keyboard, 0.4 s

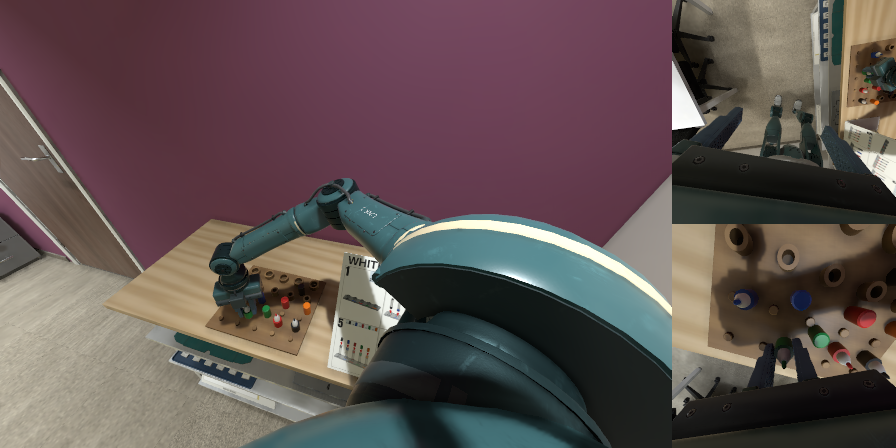R -254 580 374, 0 100 1, 96 0 26, 25. L -372 188 26, 0 100 0, 61 0 79, 110. Base. Head -52 36. Camera 631, 0 59 81, 100 0 0

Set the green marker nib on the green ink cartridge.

R> d60 r65 w45 q9 x5
